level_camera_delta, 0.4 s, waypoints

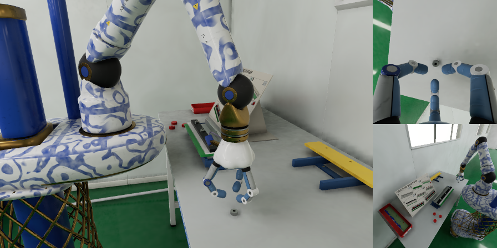R 97 359 547, -1 100 1, 100 0 5, 31, tips 0 -23 132, 20 12 132, -20 12 132. Base. Camera 406, -1 30 95, 100 4 0

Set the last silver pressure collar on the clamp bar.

R502550498499500499499t500501500i500500500m500500500
